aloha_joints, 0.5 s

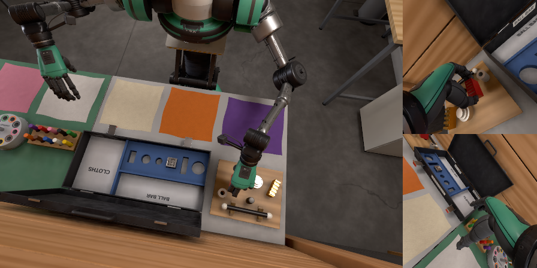R joints 5 72 32 119 88 -87 -2, 423 -370 1060, 0 0 -100, 91 42 0, 96, tips 15 -12 123, 21 106 124, 4 106 125, -13 107 122, -28 104 102. L joints 63 42 -46 83 48 -69 21, 653 252 908, 1 1 -100, -99 12 -1, 44, tips 15 -17 124, 24 -76 125, 7 -76 125, -10 -42 56, -22 -42 51. Torso joints 234. Base. Camera 774 134 1687, -35 -4 -94, -16 99 1
[1.102, 0.736, -0.803, 1.447, 0.841, -1.204, 0.370, 0.46, 0.015, -0.017, 0.124, 0.024, -0.076, 0.125, 0.007, -0.076, 0.125, -0.010, -0.042, 0.056, -0.022, -0.042, 0.051, 0.083, 1.252, 0.566, 2.075, 1.541, -1.514, -0.037, 1.00, 0.015, -0.012, 0.123, 0.021, 0.106, 0.124, 0.004, 0.106, 0.125, -0.013, 0.107, 0.122, -0.028, 0.104, 0.102, 0.234, 0.000, 0.000, 0.000]

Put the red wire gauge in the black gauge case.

[1.183, 0.599, -0.886, 1.509, 0.740, -1.332, 0.566, 0.30, 0.018, -0.046, 0.117, 0.022, -0.061, 0.122, 0.006, -0.062, 0.121, -0.010, -0.043, 0.056, -0.022, -0.042, 0.051, 0.085, 1.253, 0.569, 2.075, 1.543, -1.517, -0.036, 1.00, 0.015, -0.012, 0.123, 0.021, 0.106, 0.124, 0.004, 0.106, 0.125, -0.013, 0.107, 0.122, -0.028, 0.104, 0.102, 0.233, 0.000, 0.000, 0.000]
